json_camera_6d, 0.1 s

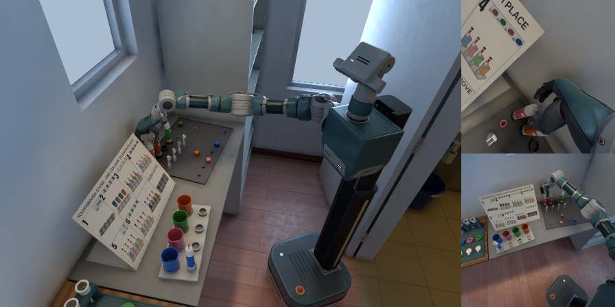R -366 -53 1335, -2 75 66, -98 10 -14, 42, tips 15 18 125, 24 75 126, 6 75 125, -10 41 66, -21 39 60. Base. Camera 1002, 2 -75 -66
{"arm": {"position": [-0.366, -0.053, 1.335], "rotation": [0.173, 0.657, -0.734, -0.985, 0.101, -0.141], "gripper": 0.042, "thumb": [0.015, 0.018, 0.125], "index": [0.024, 0.075, 0.126], "middle": [0.006, 0.075, 0.125], "ring": [-0.010, 0.041, 0.066], "little": [-0.021, 0.039, 0.060]}, "base": [0.000, 0.000, 0.000]}

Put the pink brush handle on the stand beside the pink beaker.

{"arm": {"position": [-0.367, -0.039, 1.346], "rotation": [0.173, 0.656, -0.735, -0.985, 0.100, -0.142], "gripper": 0.038, "thumb": [0.015, 0.022, 0.125], "index": [0.024, 0.072, 0.126], "middle": [0.006, 0.072, 0.125], "ring": [-0.010, 0.041, 0.065], "little": [-0.022, 0.039, 0.059]}, "base": [0.000, 0.000, 0.000]}
